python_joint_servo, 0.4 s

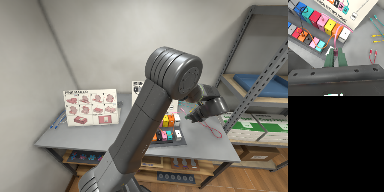R joints 92 43 73 36 64 -111, 104 -563 246, 53 -10 -84, 1 -99 12, 10. Torso joints 538. Base. Head -38 39. Camera -103 -55 791, 62 -48 -62, -61 -79 0
arm.servo_j([1.611, 0.743, 1.271, 0.637, 1.121, -1.935])
arm.gripper.move(0.010)
torso.move(0.538)
base.move(0.000, 0.000, 0.000)
head.move(-0.656, 0.672)

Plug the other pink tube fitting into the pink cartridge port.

arm.servo_j([1.746, 0.771, 1.596, 1.166, 1.158, -2.406])
arm.gripper.move(0.000)
